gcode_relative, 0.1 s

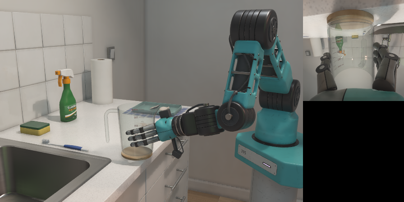R 534 -35 77, 58 -75 -32, 78 62 -1, 101, tips 0 -63 122, 19 50 123, 0 53 123, -19 55 123. Camera 848 792 395, -38 -90 -24, -92 39 0

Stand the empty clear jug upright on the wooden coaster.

G91 G1 X0.0 Y0.0 Z0.0 A0.0 B0.0 C0.0 S85.7
